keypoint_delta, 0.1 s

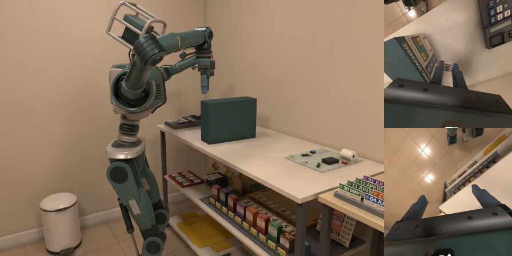R 45 165 1302, 0 100 0, 1 0 100, 110. L 93 257 2056, 1 100 0, 15 0 99, 21. Base. Camera 562, 0 24 97, 100 2 0

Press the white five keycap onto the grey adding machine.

R500500500 L496503505498501490502501508 B500500500
